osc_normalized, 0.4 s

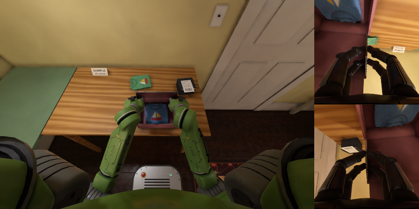R 485 -108 184, 77 -2 -63, 6 100 4, 0, tips 18 -7 146, 18 6 146, -18 7 146, -18 -6 146. L 484 113 186, 77 2 -63, -6 100 -4, 0, tips 18 6 146, 18 -7 146, -18 -7 147, -18 6 146. Base. Head 0 57. Camera 101 0 737, 54 0 -84, 0 -100 0

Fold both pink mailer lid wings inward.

[-0.081, 0.001, -0.081, -0.003, -0.197, 0.002, 1.00, 0.000, 0.000, 0.000, 0.000, 0.000, 0.000, 0.000, 0.000, 0.000, 0.000, 0.000, 0.000, -0.085, -0.003, -0.082, 0.004, -0.179, 0.013, 1.00, 0.000, 0.000, 0.000, 0.000, 0.000, 0.000, 0.000, 0.000, 0.000, 0.000, 0.000, 0.000, 0.000, 0.000, 0.000, 0.000, 0.000]
